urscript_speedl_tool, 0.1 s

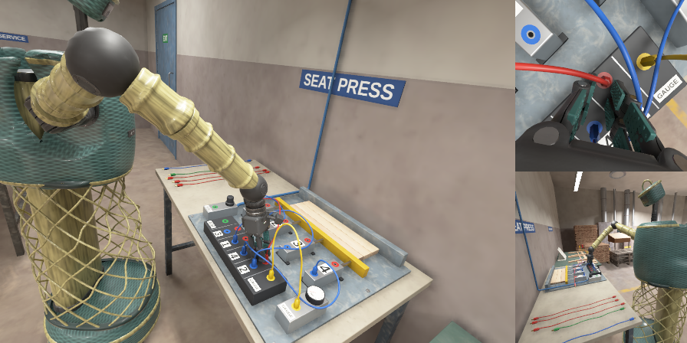R 78 565 675, 21 97 -11, -48 0 -88, 24. Base. Camera 649, 5 38 92, 99 -12 0

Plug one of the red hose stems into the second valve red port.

speedl(in_tool([0.043, 0.001, -0.153, 0.03, 0.03, 0.01]), a=5)
rq_move(200)
set_base([0.000, 0.000, 0.00])
